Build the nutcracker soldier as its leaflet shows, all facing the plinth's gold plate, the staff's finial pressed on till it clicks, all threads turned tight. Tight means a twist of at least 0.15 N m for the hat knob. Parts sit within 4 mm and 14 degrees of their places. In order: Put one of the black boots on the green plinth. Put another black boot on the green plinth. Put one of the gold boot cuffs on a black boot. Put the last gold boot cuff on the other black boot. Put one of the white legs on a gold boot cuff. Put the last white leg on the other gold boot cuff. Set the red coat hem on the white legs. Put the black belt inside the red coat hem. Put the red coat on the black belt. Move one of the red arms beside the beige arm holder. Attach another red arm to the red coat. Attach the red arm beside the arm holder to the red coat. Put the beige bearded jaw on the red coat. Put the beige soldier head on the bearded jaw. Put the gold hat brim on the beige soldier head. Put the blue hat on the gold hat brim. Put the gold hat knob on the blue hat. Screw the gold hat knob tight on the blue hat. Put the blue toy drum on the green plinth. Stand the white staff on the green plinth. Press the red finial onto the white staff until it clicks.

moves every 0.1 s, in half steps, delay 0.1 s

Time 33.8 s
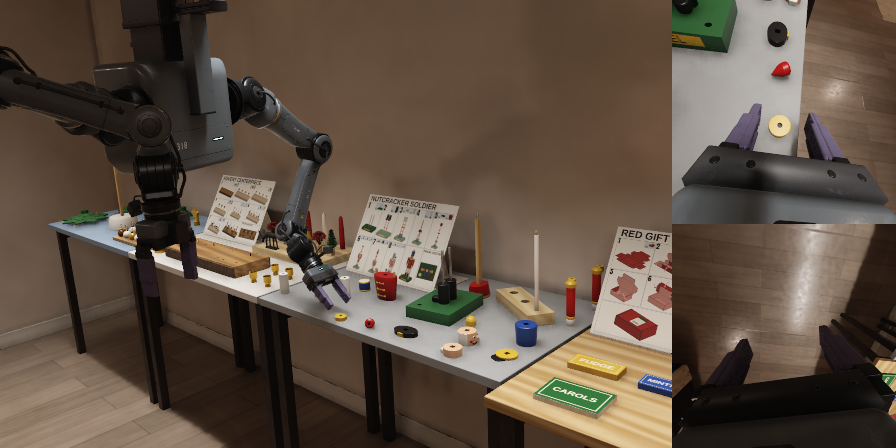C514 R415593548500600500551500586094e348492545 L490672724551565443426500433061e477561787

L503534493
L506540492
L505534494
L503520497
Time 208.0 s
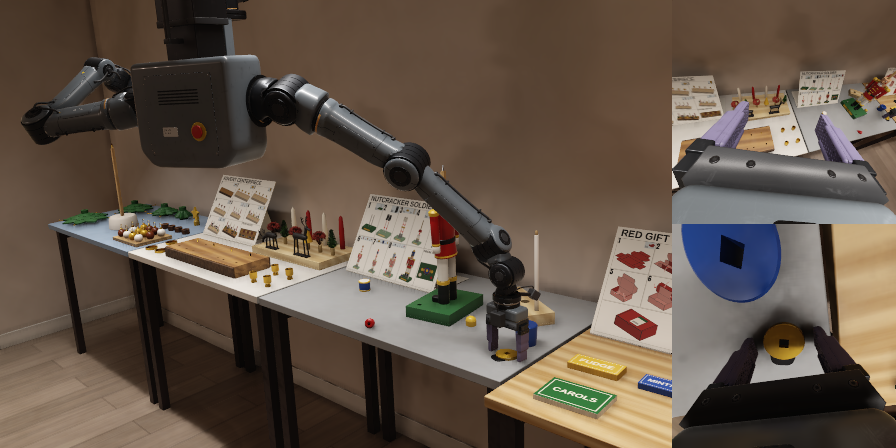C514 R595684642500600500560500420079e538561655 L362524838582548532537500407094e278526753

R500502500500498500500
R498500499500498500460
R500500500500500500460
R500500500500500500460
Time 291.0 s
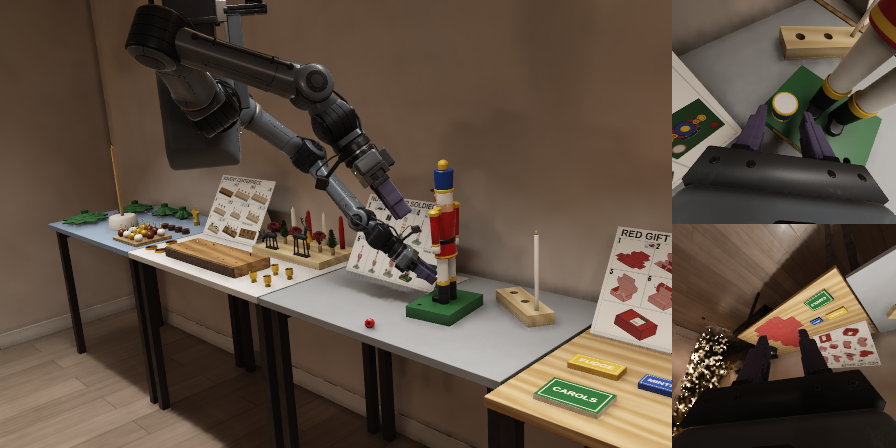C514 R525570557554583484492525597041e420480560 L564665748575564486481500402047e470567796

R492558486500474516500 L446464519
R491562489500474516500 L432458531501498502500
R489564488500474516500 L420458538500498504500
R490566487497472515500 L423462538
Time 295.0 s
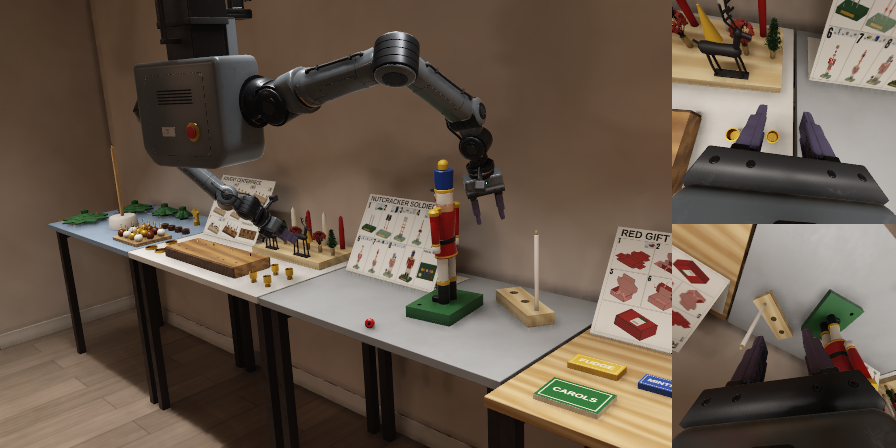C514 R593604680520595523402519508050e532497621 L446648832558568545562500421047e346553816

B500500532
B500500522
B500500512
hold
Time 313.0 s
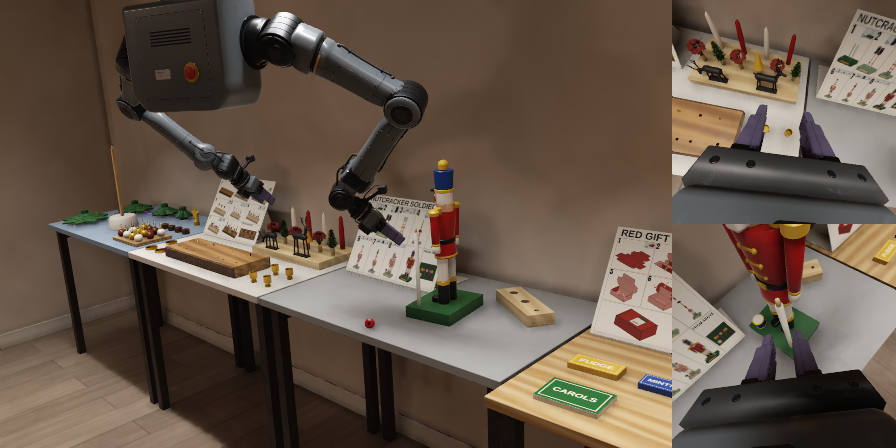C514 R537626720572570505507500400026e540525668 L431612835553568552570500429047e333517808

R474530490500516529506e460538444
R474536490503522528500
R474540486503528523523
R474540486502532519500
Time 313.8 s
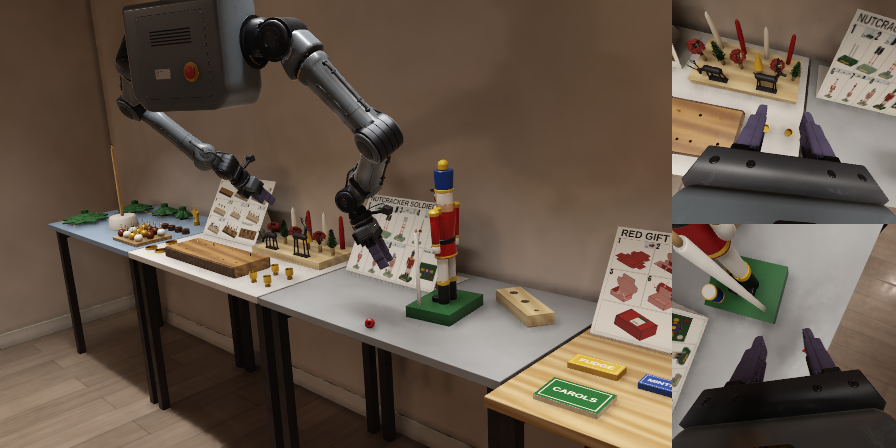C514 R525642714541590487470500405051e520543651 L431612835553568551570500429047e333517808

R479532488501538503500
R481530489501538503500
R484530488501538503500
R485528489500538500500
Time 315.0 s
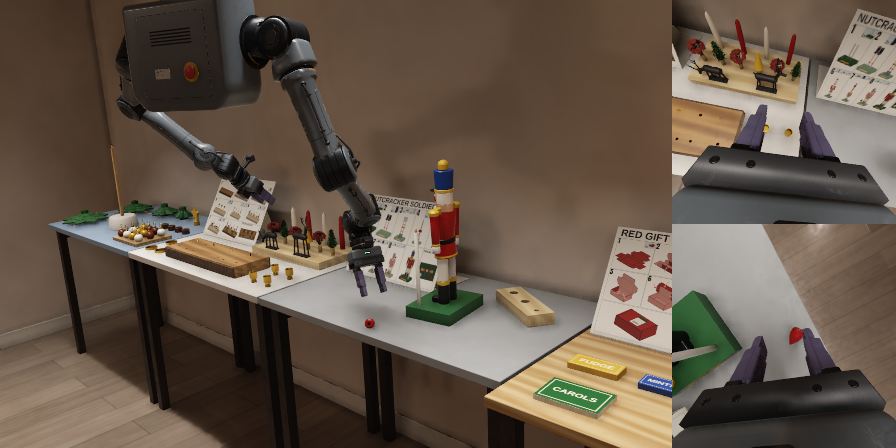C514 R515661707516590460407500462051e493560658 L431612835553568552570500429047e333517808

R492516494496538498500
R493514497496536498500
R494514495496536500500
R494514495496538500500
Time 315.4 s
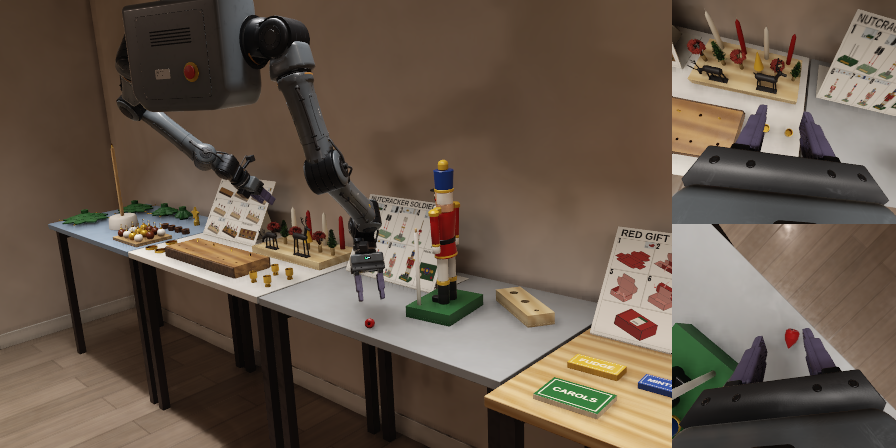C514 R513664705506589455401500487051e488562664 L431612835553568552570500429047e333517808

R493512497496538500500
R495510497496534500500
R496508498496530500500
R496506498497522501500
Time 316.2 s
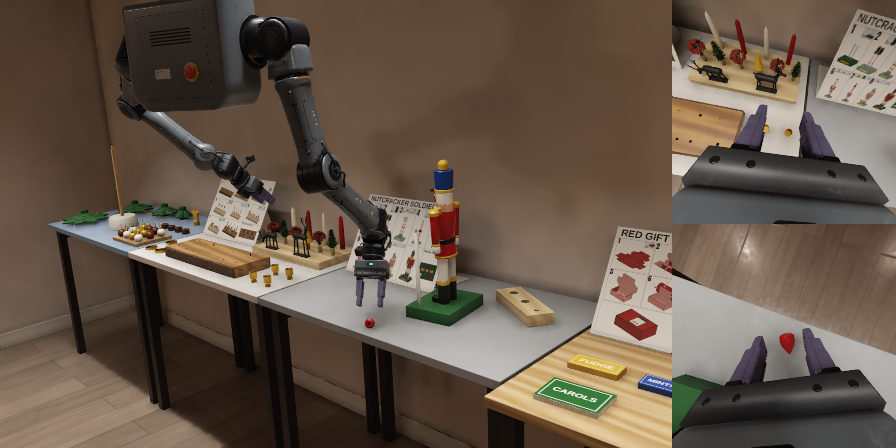C514 R511668704485587452405500530051e484564672 L431612835553568552570500429047e333517808

hold
hold
R498514499
R497532497
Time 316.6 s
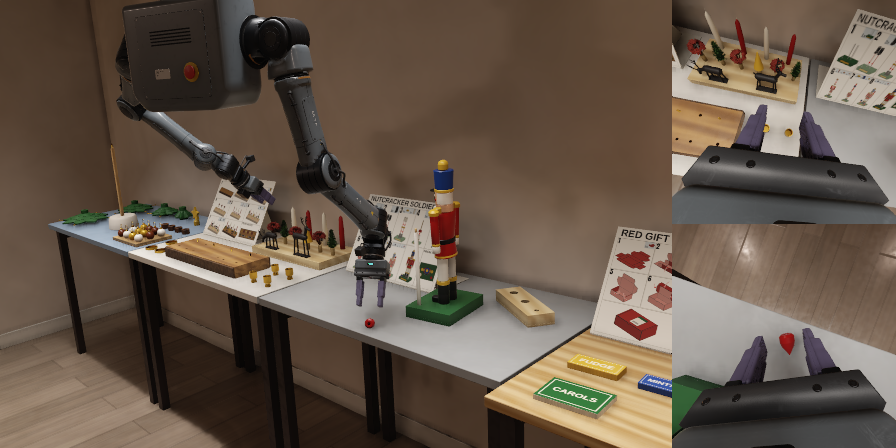C514 R511669704485587452405500531051e483564672 L431612835553568552570500429047e333517808

R496548494
R496556494
R498546495
R499530497
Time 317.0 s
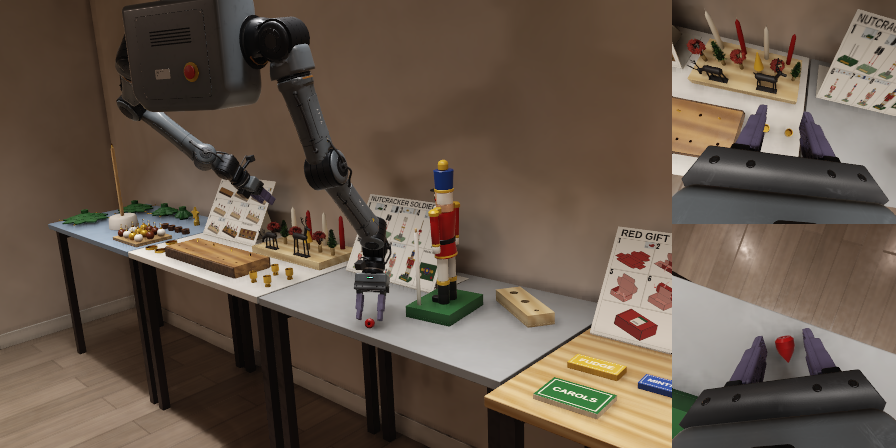C514 R510679703485586452405500530051e488563679 L431612835553568552570500429047e333517808

R499514497
hold
hold
R500500500500500500460
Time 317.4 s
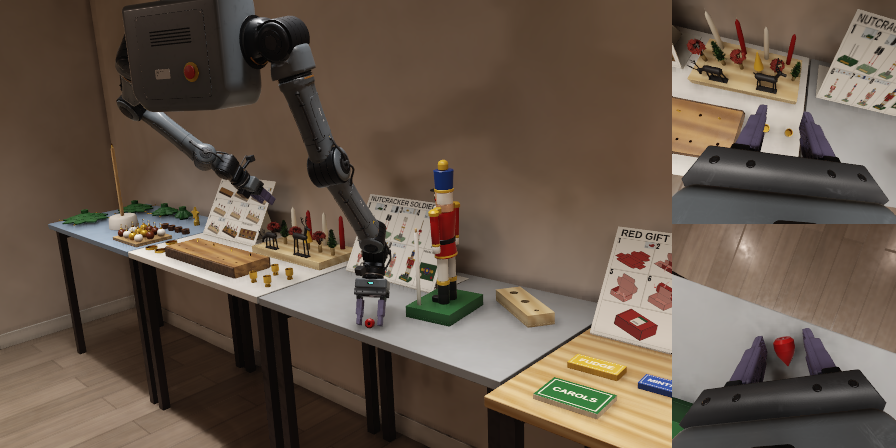C514 R510682702485587452405500530051e490562684 L431612835553568552570500429047e333517808

R500500500500500500460
R500500500500500500460
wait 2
R500500500500500500460
R500500500500500500471
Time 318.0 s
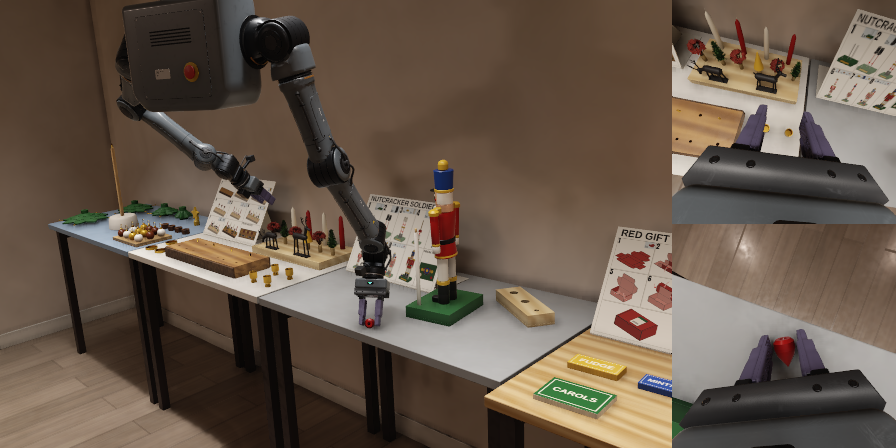C514 R510682702485587452405500530029e490562684 L431612835553568552570500429047e333517808

hold
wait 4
R499482502
R499464502503500499500
R503446499510500498500
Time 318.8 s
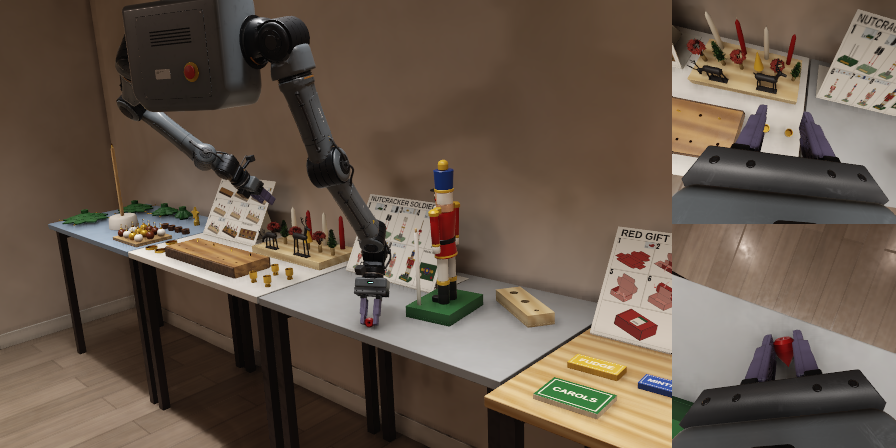C514 R510681703485587452405500530027e489563681 L431612835553568552570500429047e333517808

R506434501520502494500
R513434500528504491500e454498404
R513442500532504488500e456492414
R517448501534502487500
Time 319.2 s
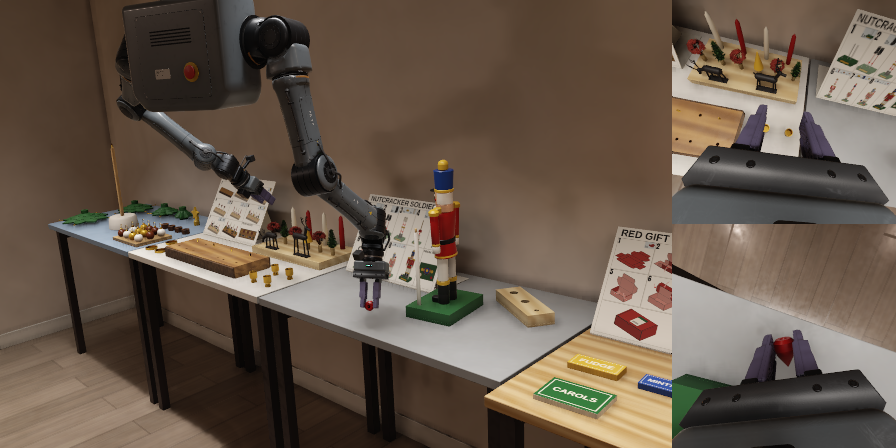C514 R511669703487592463405500531027e480564662 L431612835553568551570500429047e333517808

R517450501536502488500
R520450500536502488500
R522450501534504487500e469478437
R522450501535504485500
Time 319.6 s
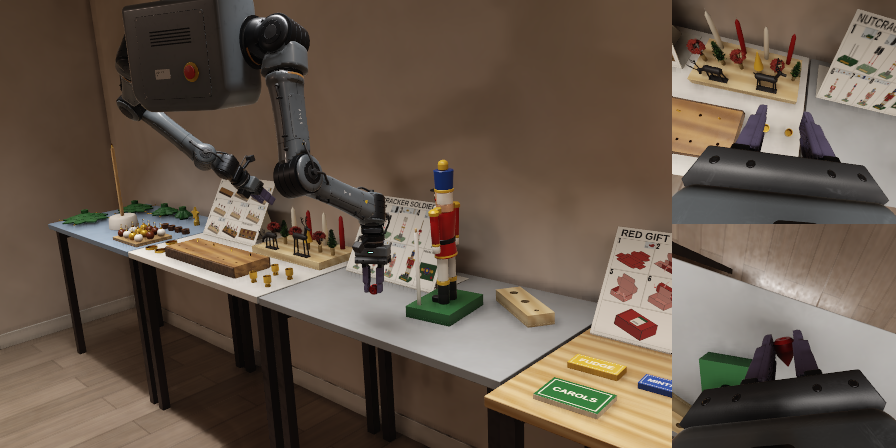C514 R515656703497600492406500533027e470560646 L431612835553568551570500429047e333517808

R523450502535502485500
R522452501535502485500
R523454502535502485500
R525454503537502486500
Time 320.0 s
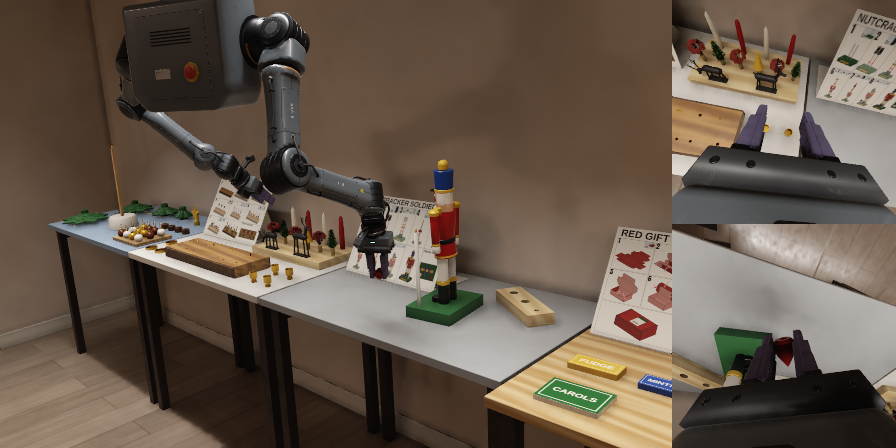C514 R519646703506599515406500535027e465555633 L431612835553568551570500429047e333517808

R525452503535502487500
R526452501534504487500
R526454501535504485500
R525456503536502484500
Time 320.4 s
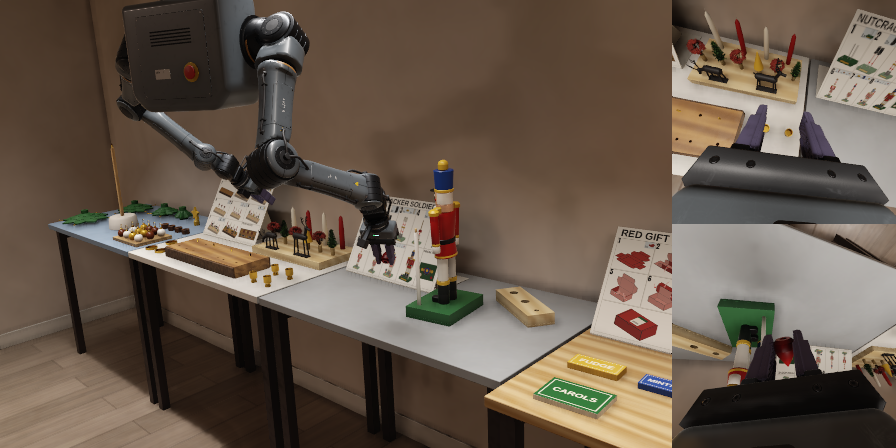C514 R525634704517589543407500538027e459549626 L431612835553568551570500429047e333517808

R527456504534502485500
R529456504534504485500
R529456504535504485500
R529460504535502485500
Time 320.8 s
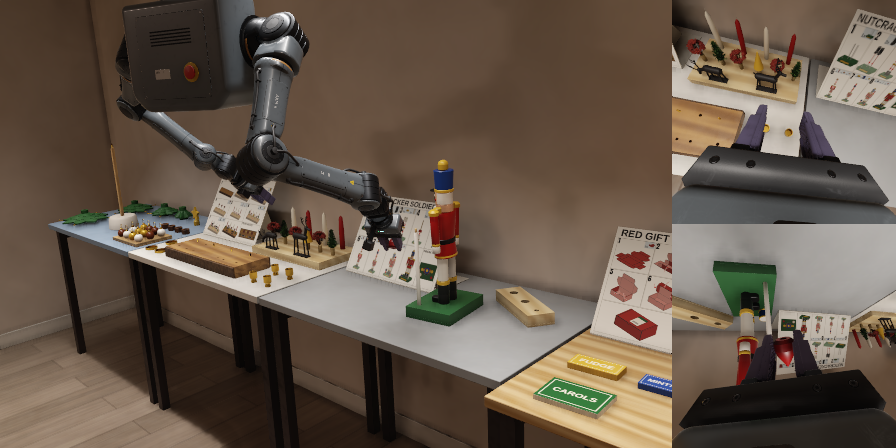C514 R531626705526574562408500539027e453546623 L431612835553568551570500429047e333517808

R530462507534502483500
R530464512534504483500
R528470515531504486500
R528476515528502487500
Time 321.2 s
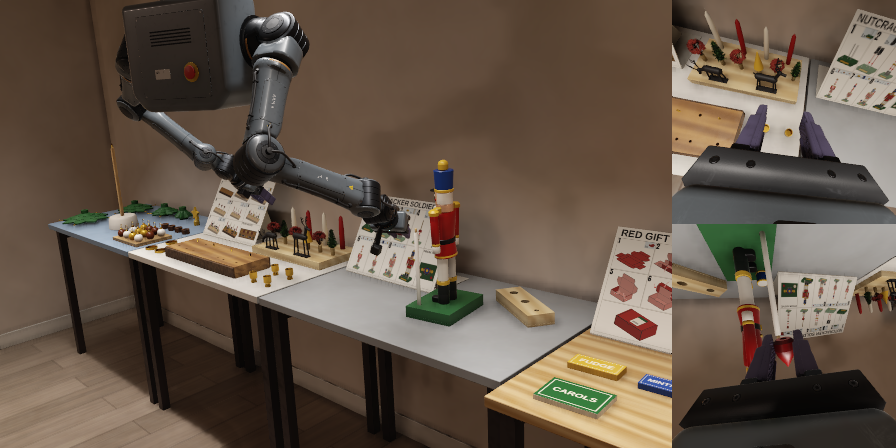C514 R538616707536549580409500542027e452547624 L431612835553568552570500429047e333517808

R527482517526502488500
R518490517519502491500
R511498514511502494500
R506500507506500496500
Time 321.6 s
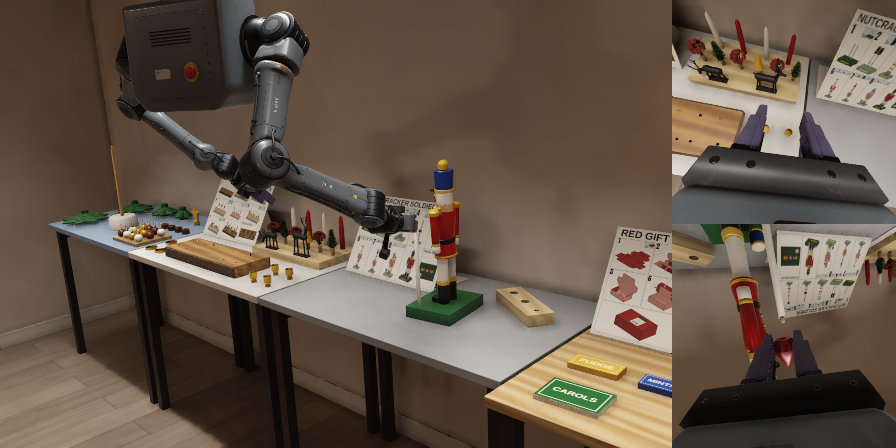C514 R543612710541529586410500543027e455550628 L431612835553568552570500429047e333517808

hold
hold
hold
hold
hold
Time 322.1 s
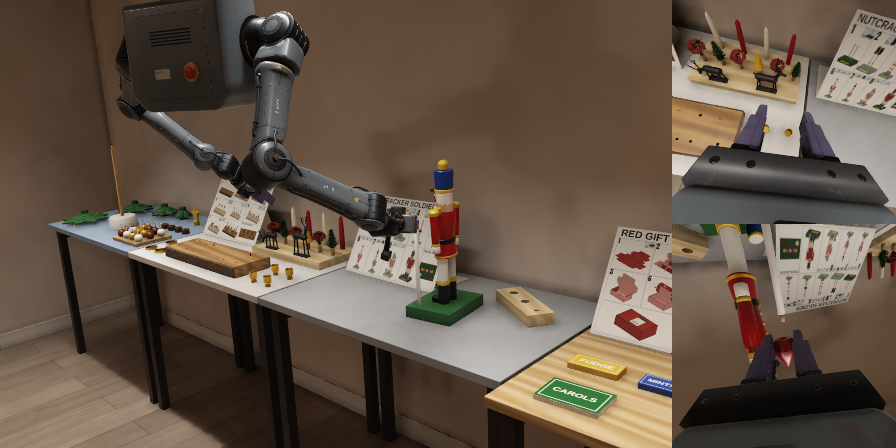C514 R544612711541526587410500543027e455551629 L431612835553568552570500429047e333517808

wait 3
R509504515497500501500
R516506532
R520506547497500501500
R521508549
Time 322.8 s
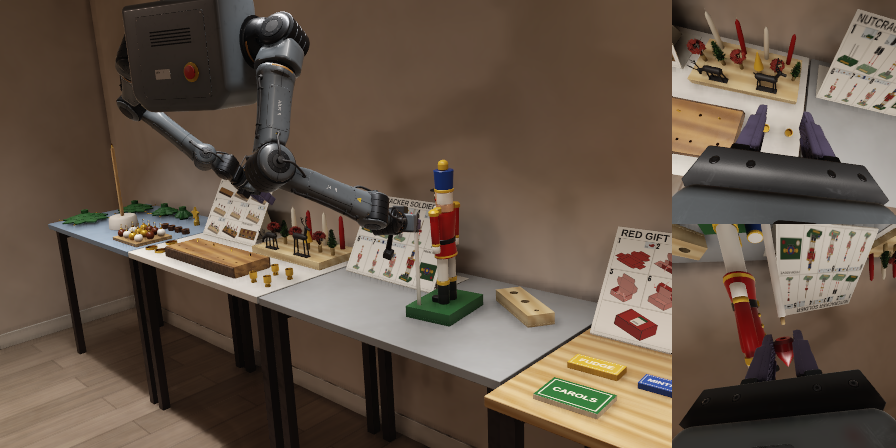C514 R546612715541527587410500543027e457552631 L431612835553568552570500429047e333517808

R516512536497500501500
R510514518
R502516505
R500512500
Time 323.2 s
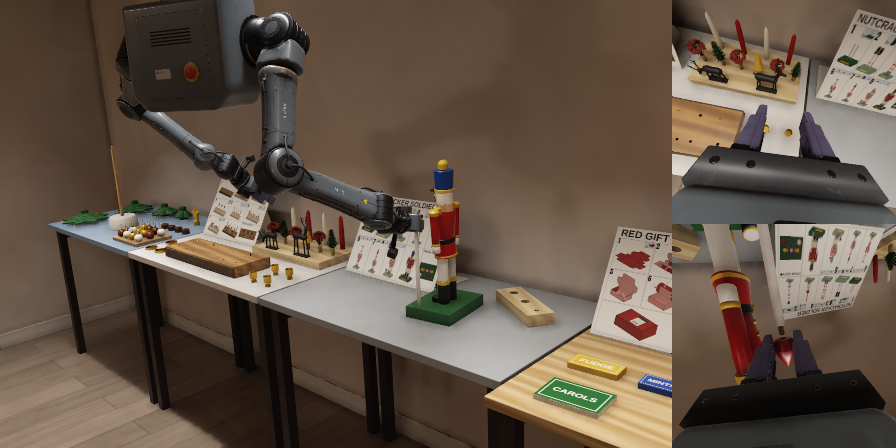C514 R549615723541529586410500543027e461555635 L431612835553568552570500429047e333517808

R500506500
hold
hold
hold
R500506500
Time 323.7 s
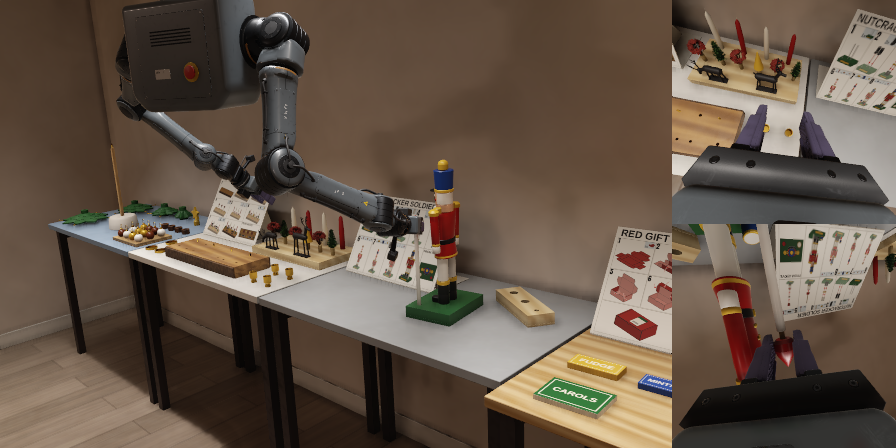C514 R549617723541529586410500543027e462556636 L431612835553568552570500429047e333517808

R500512500
R500514500
R500512500
R500512500
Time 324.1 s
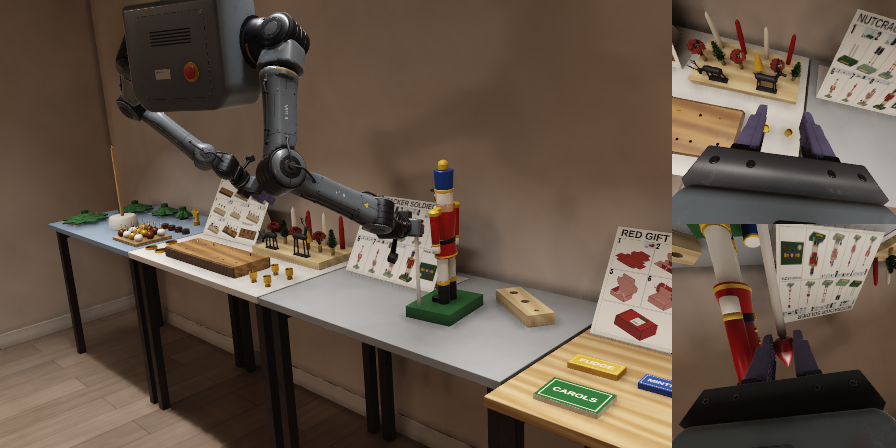C514 R549618723541529586410500543027e463556636 L431612835553568552570500429047e333517808

R498516499
R496518498
R493520497
R493520497
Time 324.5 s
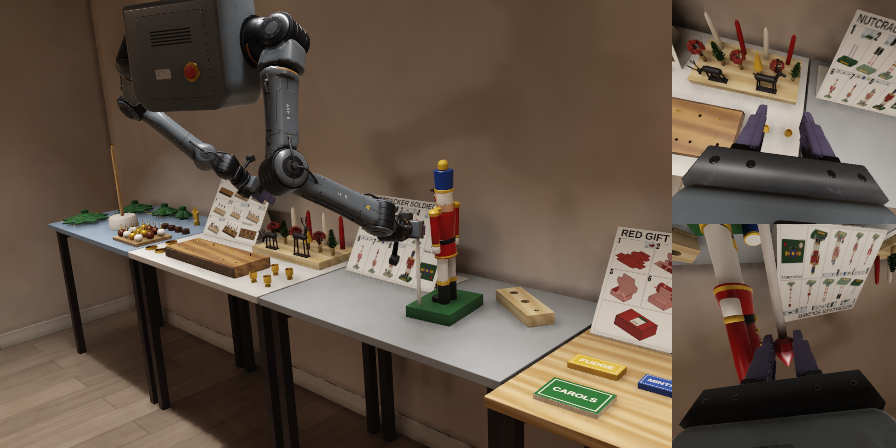C514 R550619723541527587410501543027e464556637 L431612835553568552570500429047e333517808

hold
hold
hold
R491512496
R491502496e488500501
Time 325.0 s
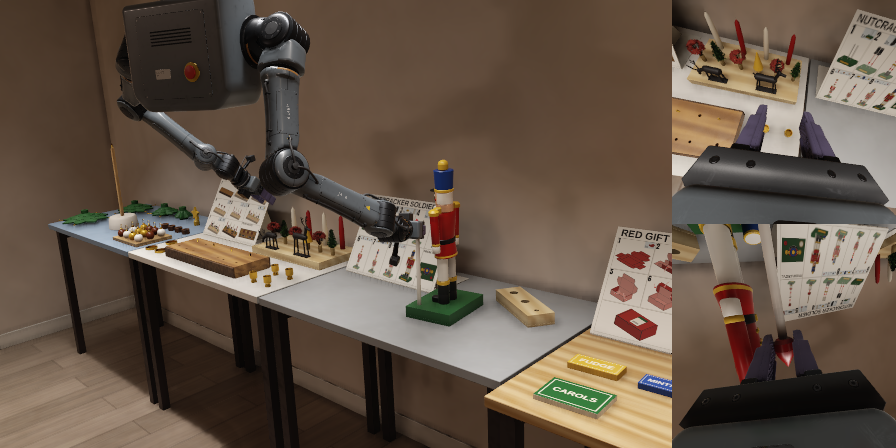C514 R550619723542526587410501543027e464557637 L431612835553568552570500429047e333517808

R495494497
R498488499
R502488501
R500496500
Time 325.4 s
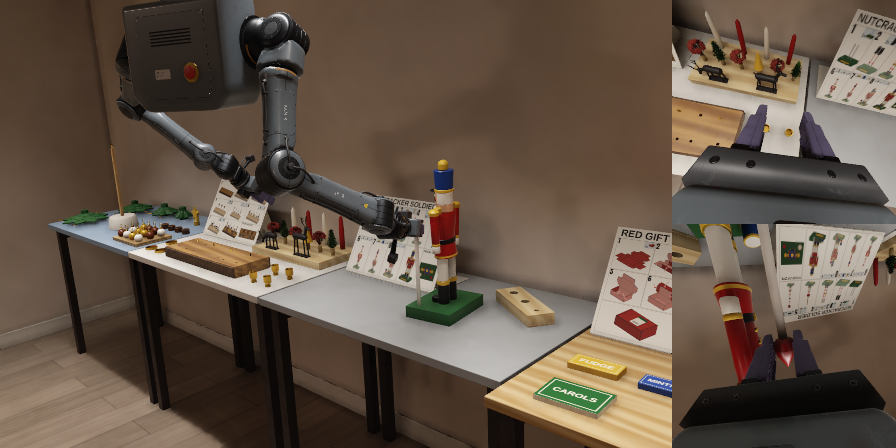C514 R549618723541529586410500543027e462556637 L431612835553568552570500429047e333517808

hold
hold
R499504497
R498508495
R496510494
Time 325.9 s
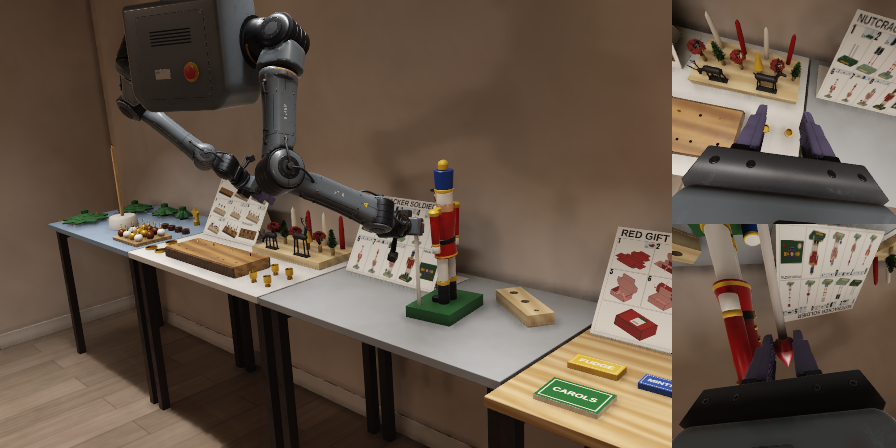C514 R549618723541529586410500543027e462556637 L431612835553568552570500429047e333517808

R498510495
R499506497
hold
hold
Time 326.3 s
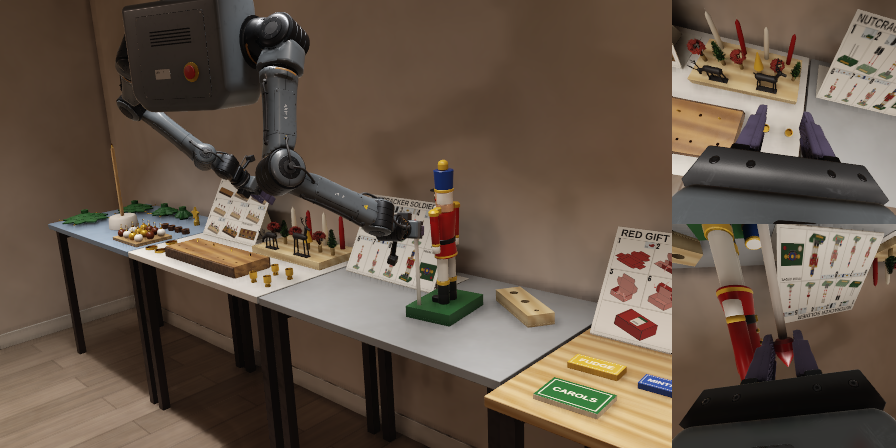C514 R549619722541529587410500543027e462556637 L431612835553568552570500429047e333517808

hold
R498502499499500502513
hold
hold
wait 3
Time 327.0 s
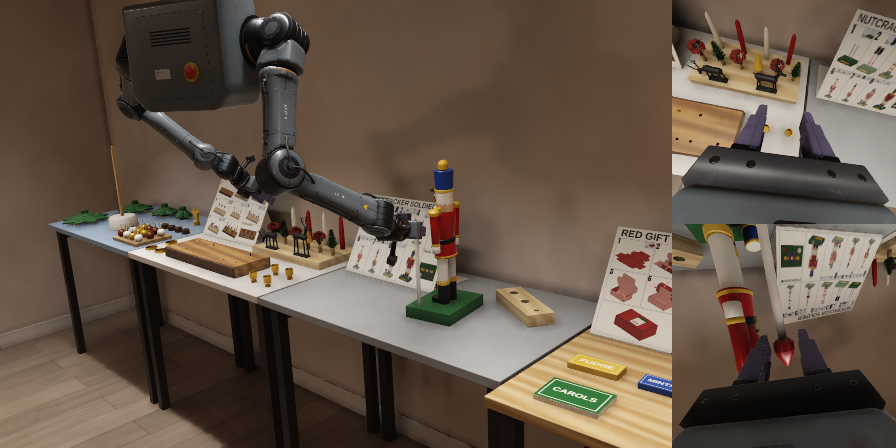C514 R548620721541529586410500543040e462556637 L431612835553568552570500429047e333517808

R501498498
R495494487
R487490472
R477486454
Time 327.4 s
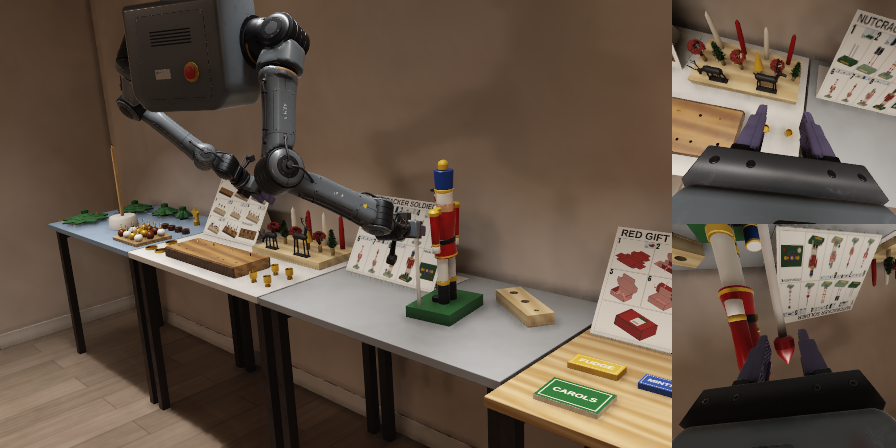C514 R548619719541529586410500543040e461556636 L431612835553568552570500429047e333517808

R474482446
R479484455
R486490474501500498500
R494496489
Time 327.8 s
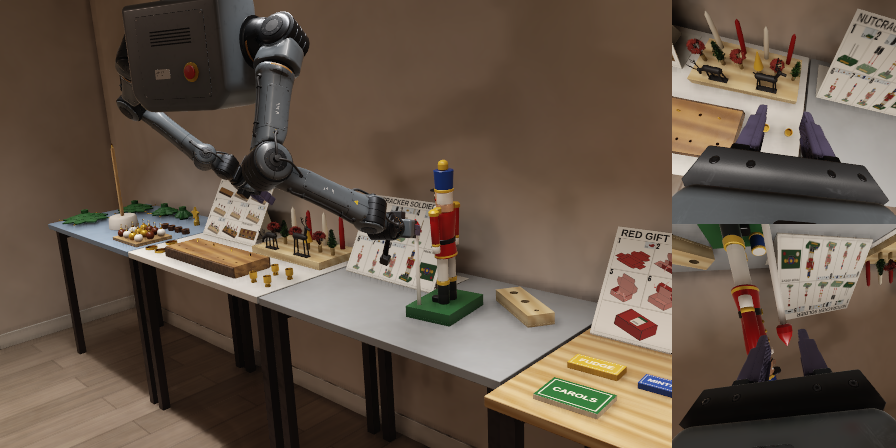C514 R543615709541530586410500543040e456551629 L431612835553568551570500429047e333517808

hold
hold
hold
B500501500
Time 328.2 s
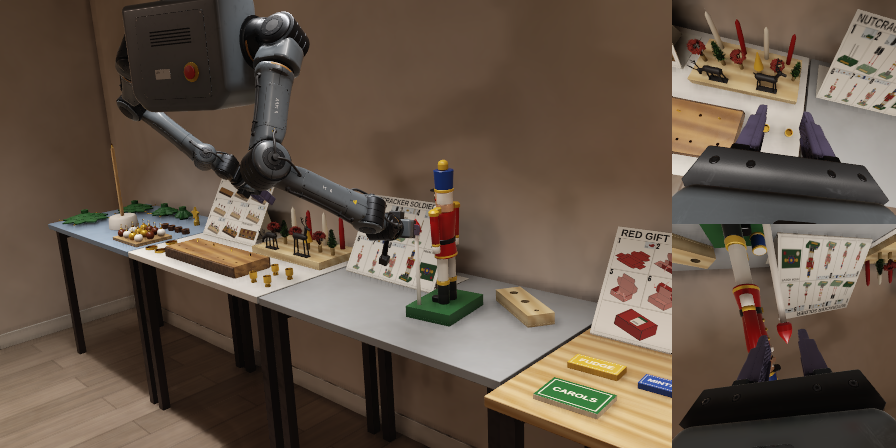C514 R543615708541529586410500543040e455550628 L431612835553568552570500429047e333517808

B498508500
B495521500
B492535500
B490546501
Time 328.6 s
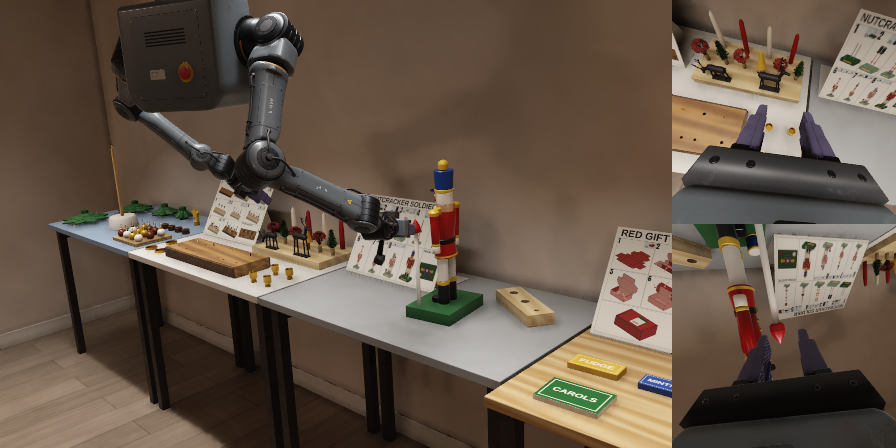C514 R537615710541529586410500543040e451550630 L426612837553568551570500429047e329517809

B488553501
B487555501
B488553501
B490547501
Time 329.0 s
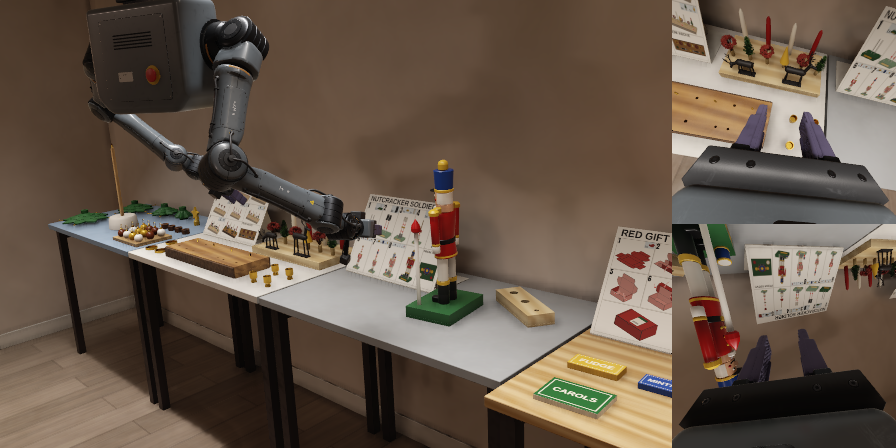C514 R517615717541529587410500543040e429550636 L405612843552568552570500429047e307517816

B492537500
B494523500
B498509500
hold
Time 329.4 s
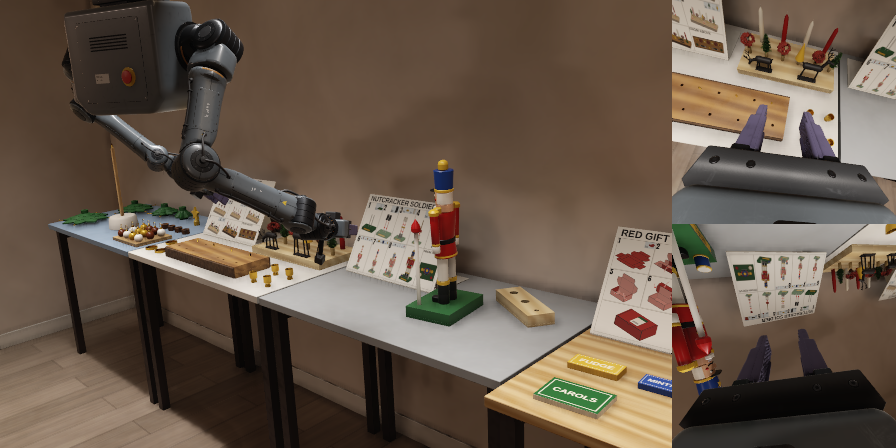C514 R499615722541529587410500543040e413550642 L387612849552568552570500429047e290517821

hold
hold
hold
hold
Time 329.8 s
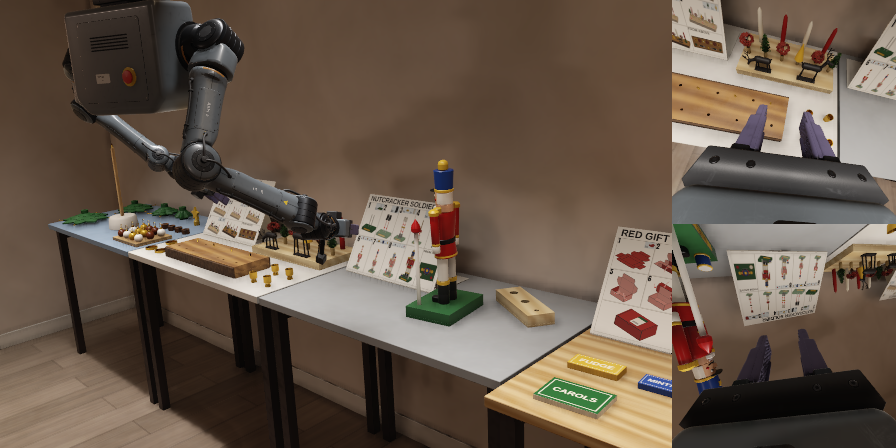C514 R500615722541529587410500543040e413550642 L388612848552568552570500429047e290517821

hold
R503502499494496499500
R506502501487492499500
R513504501478488499500
R516506503472486498500
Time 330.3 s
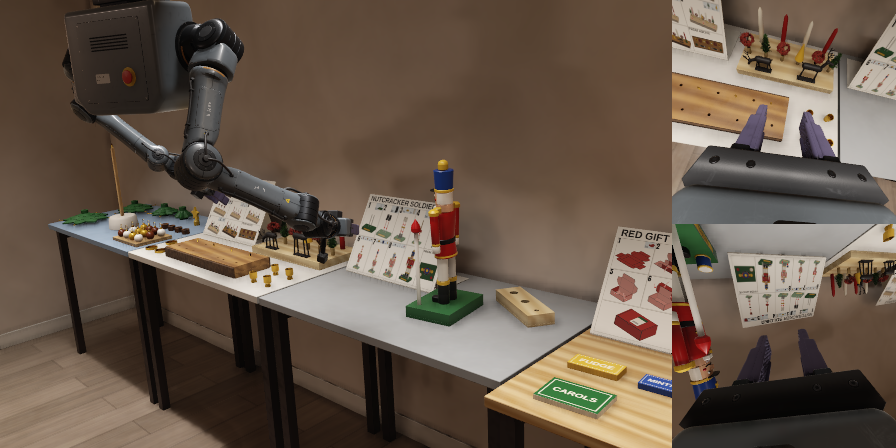C514 R501615722538533586408503540040e415550640 L388612848552568552570500429047e290517821

R521504503469484496500
R522504506467484496500
R523502507467484496500
R523500508468486494500
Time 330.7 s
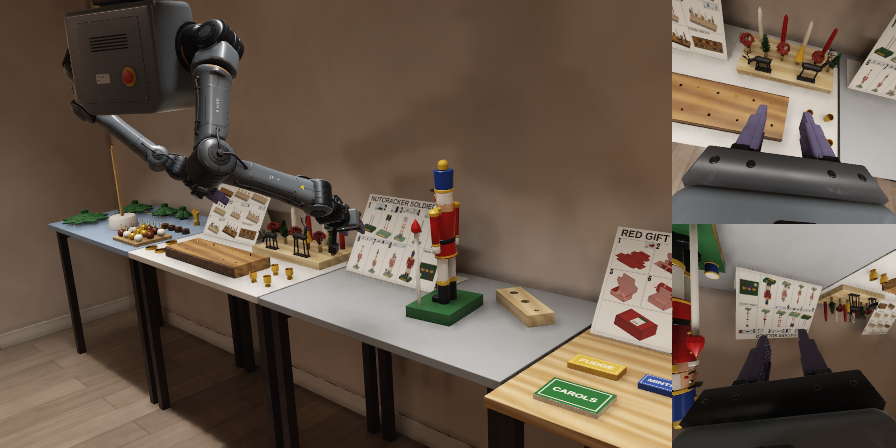C514 R505616723530551581405513527040e424548636 L388612848552568552570500429047e290517821

R524498509468486492500
R524496511468488492503
R527494513468488492500
R526494514469490490518
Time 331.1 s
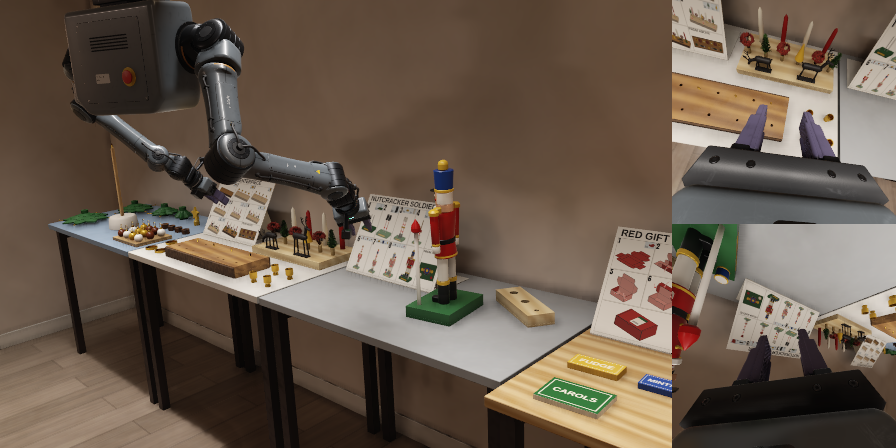C514 R510616725526568569404524512040e435546635 L388612848552568552570500429047e290517821

R528492515469490490500
R526492514471490491537
R531490514472492489500
R530490516470494488521
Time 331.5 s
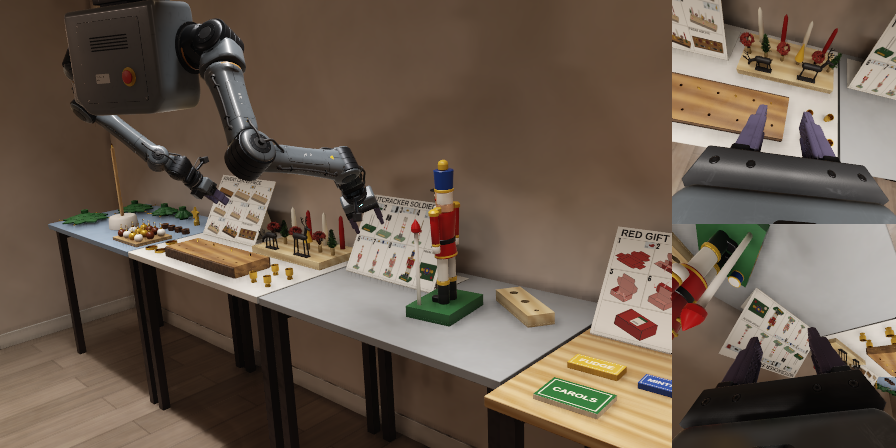C514 R516614728526580554405532498072e447545637 L388612848552568552570500429047e290517821

R531486519470494488500
R532486517471494486500
R532486517473494487500
R532486517472494489500
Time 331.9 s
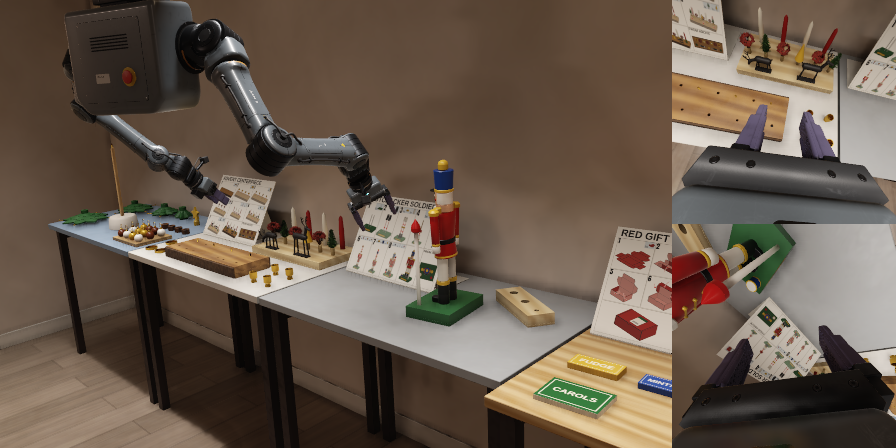C514 R523612732533587536409540485093e459544642 L388612849552568552570500429047e290517821

R534484518472494489500
R532484517472496489500
R533484515472496489500
R534484516472496489500
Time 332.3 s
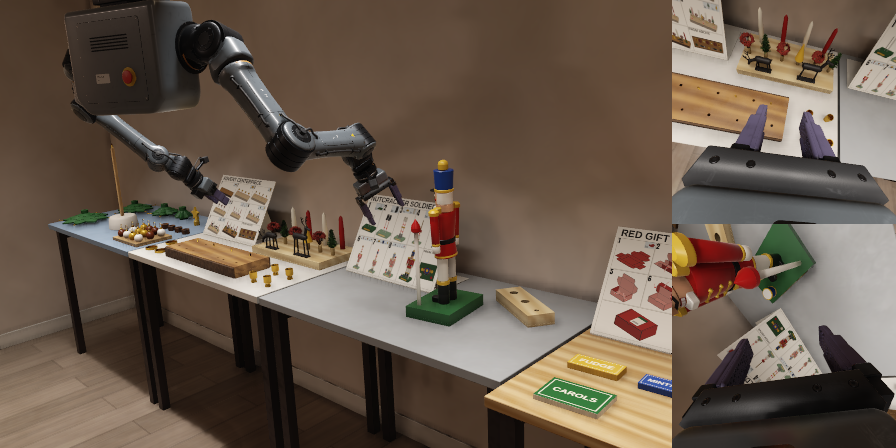C514 R530609736539590519414543473093e469544652 L388612848552568552570500429047e290517821

R535484514471496491500
R532484513471496491500
R532486513471496491500
R531488510470496493500
